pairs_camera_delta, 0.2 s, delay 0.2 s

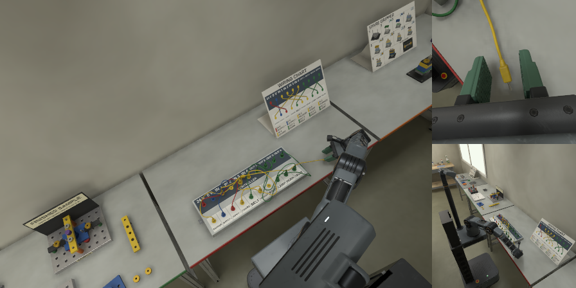R 586 61 1395, -56 47 68, 0 -82 57, 38. Base. Camera 1287, -13 -57 -81

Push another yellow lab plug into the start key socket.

position x=-4 y=-5 z=-11 rotation rx=-2.3 ry=-11.3 rz=-26.8
